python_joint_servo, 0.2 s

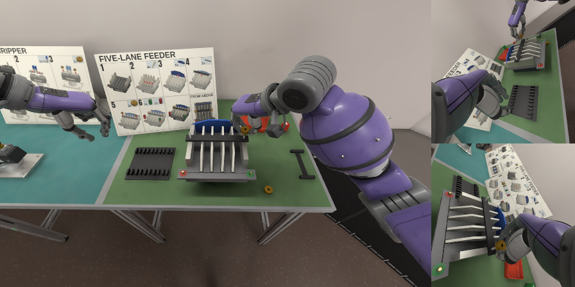R joints 66 31 -35 121 44 -91 0, 496 -88 167, 18 -15 -97, 66 75 0, 17, tips 15 31 124, 24 64 125, 6 61 125, -10 43 56. L joints 120 84 -95 111 107 -56 -28, 450 305 197, 0 0 -100, -64 77 0, 16, tips 15 -32 124, 24 -62 125, 6 -62 125, -10 -41 65. Torso joints 443. Base. Head 0 50. Camera 158 0 503, 64 0 -76, 0 -100 0
right.servo_j([1.153, 0.544, -0.614, 2.114, 0.762, -1.593, 0.002])
right.gripper.move(0.017)
right.move_thumb(0.015, 0.031, 0.124)
right.move_index(0.024, 0.064, 0.125)
right.move_middle(0.006, 0.061, 0.125)
right.move_ring(-0.010, 0.043, 0.056)
left.servo_j([2.099, 1.460, -1.666, 1.930, 1.874, -0.983, -0.494])
left.gripper.move(0.016)
left.move_thumb(0.015, -0.032, 0.124)
left.move_index(0.024, -0.062, 0.125)
left.move_middle(0.006, -0.062, 0.125)
left.move_ring(-0.010, -0.041, 0.065)
torso.move(0.443)
base.move(0.000, 0.000, 0.000)
head.move(-0.001, 0.870)

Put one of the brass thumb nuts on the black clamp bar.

right.servo_j([1.138, 0.547, -0.618, 2.112, 0.751, -1.578, -0.002])
right.gripper.move(0.002)
right.move_thumb(0.016, 0.046, 0.119)
right.move_index(0.022, 0.055, 0.122)
right.move_middle(0.005, 0.054, 0.122)
left.move_thumb(0.015, -0.031, 0.124)
left.move_index(0.024, -0.063, 0.125)
